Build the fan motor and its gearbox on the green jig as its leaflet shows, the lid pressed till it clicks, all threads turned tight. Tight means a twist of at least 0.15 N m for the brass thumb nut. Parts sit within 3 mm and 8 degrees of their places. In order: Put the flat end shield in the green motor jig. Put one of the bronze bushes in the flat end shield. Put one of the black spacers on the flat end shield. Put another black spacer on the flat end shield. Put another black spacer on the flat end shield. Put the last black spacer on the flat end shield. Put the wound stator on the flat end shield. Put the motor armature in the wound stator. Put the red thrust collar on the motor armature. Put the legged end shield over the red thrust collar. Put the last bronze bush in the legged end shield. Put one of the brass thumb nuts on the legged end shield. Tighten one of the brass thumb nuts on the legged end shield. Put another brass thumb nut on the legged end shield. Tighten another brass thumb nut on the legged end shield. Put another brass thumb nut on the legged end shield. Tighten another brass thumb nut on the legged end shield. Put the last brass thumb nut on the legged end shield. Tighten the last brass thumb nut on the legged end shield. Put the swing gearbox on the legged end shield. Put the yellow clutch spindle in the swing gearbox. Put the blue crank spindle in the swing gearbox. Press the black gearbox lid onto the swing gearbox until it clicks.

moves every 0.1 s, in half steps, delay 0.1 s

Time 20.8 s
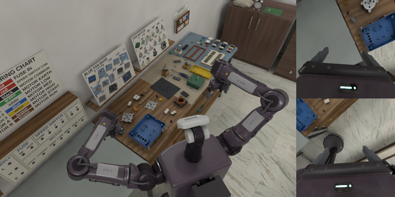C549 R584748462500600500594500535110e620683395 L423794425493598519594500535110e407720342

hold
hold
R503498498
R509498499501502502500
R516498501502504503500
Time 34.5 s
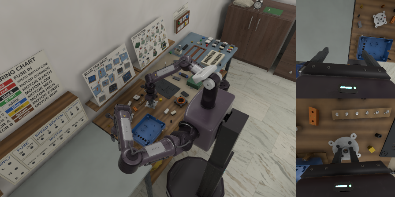C549 R482845529499600500553500585025e549742536 L432794428484598512561500579110e464720349

R519450420499464498500e499462496
R518452421497464500500e492462489
R518452421499464498500
R520452422500464500500
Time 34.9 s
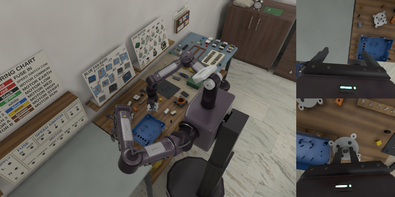C549 R485834512500600500527500596025e549733535 L432794428484598512561500579110e464720349

R520452422500464500500
R519452423500464500500
R518452426499464498500
R516456430497472500500
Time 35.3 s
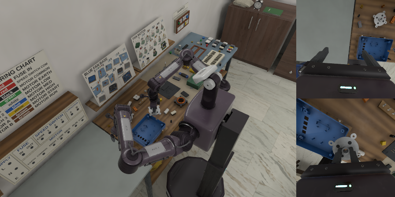C549 R488824495500600500500500600025e547727532 L432794428484598512561500579110e463720349

R516462440500482500500
R514472454500488500500e486480480
R508480467
R506488481
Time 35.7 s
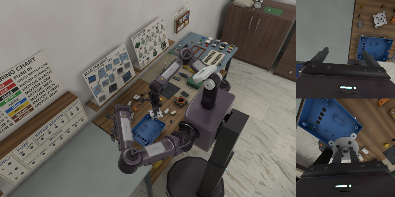C549 R490818485500600500490500599025e545724529 L432794428484598512561500579110e463720349

R505494494
R504496499
hold
hold
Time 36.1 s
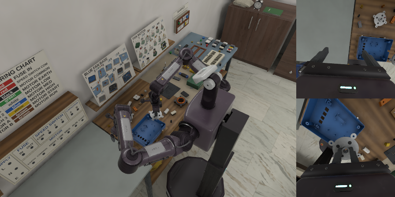C549 R490817483500600500490500600025e544723528 L432794428484598512561500579110e463720349

B500499500
B499494501
B498488502
B498481504
B497475505
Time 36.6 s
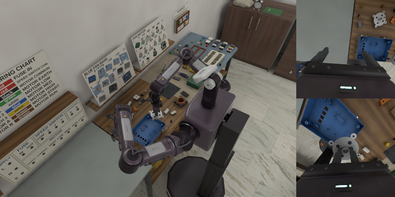C549 R492817485500600500490500599025e547723532 L434794429484598513560500580110e467719352

B496468506
B495463507
B495458508
B494453509
